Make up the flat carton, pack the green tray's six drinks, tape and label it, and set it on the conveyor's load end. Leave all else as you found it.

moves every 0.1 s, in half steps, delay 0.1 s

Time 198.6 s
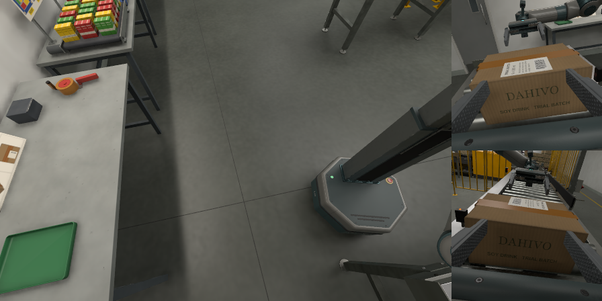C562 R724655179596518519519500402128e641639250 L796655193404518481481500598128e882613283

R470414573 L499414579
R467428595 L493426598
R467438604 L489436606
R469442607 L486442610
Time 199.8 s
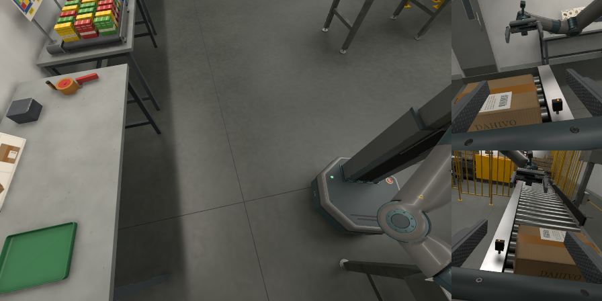C562 R714630207597518519519500402128e614644268 L795630223403518481481500598128e894586307

R494498505 L496496504
R494498505 L496496504
L496496504
hold
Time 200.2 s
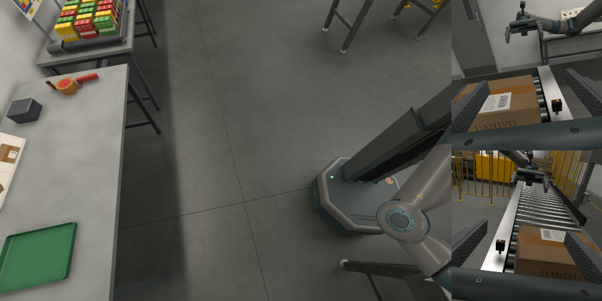C562 R713630207597517519519500402128e614644268 L794630223403518481481500598128e894586307

R497498504
hold
hold
hold
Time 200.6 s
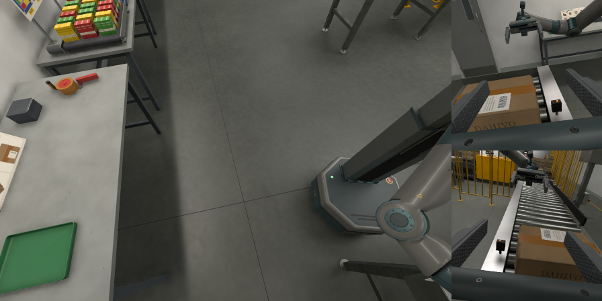C562 R713630208597517519519500402128e613644268 L794629223403518481481500598128e894586308

hold
hold
hold
hold
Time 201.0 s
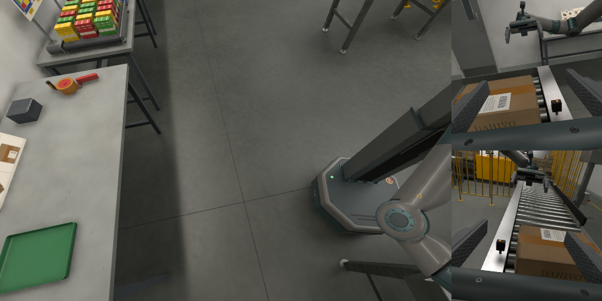C562 R713630208597517519519500402128e613644268 L794630223403518481481500598128e894586308

done
